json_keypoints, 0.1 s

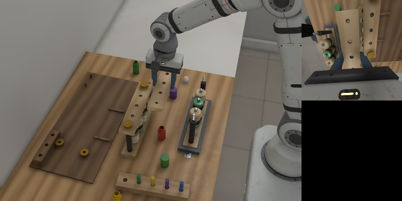R 489 -116 203, 0 1 -100, 100 0 0, 50. Base. Camera 274 777 1082, 19 -66 -72, -96 -27 -1
{"arm": {"points": [489.1, -117.0, 322.7, 454.6, -116.3, 202.6, 524.2, -116.2, 202.8]}, "base": [0.0, 0.0, 0.000]}

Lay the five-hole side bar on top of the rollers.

{"arm": {"points": [441.8, -130.4, 312.5, 411.6, -130.0, 192.6, 471.3, -129.9, 192.4]}}
